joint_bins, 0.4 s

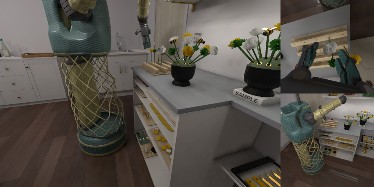R joints 110 17 68 127 85 70 -69, 515 93 1081, 20 0 -98, 2 100 0, 62. Torso joints 786. Base. Camera 723 -1100 1146, -21 89 -40, 97 22 -1

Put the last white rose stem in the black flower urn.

117 124 119 126 112 124 135 141 129 128 128 128
